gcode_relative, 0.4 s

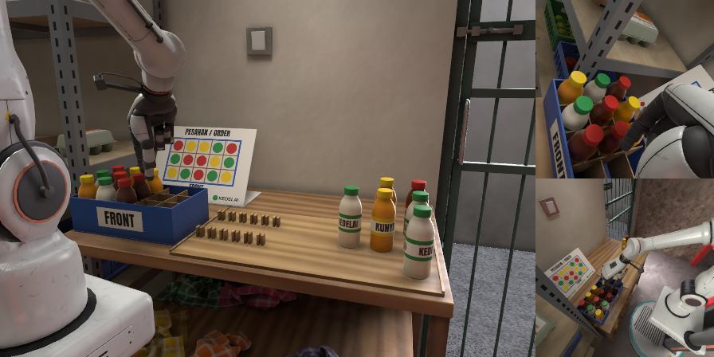R 479 183 170, 0 0 -100, 59 81 0, 29, tips 22 32 177, 22 101 178, 9 62 97, -14 59 86, -31 56 78. Camera -200 -496 379, 86 45 -25, 46 -89 0

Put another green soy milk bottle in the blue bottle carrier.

G91 G1 X28.5 Y-91.4 Z0.7 A0.0 B0.0 C0.0 S30.3
M100 (middle) -0.2 -1.6 6.3
M100 (ring) 0.2 0.7 2.9
M100 (little) -0.4 -0.3 3.2
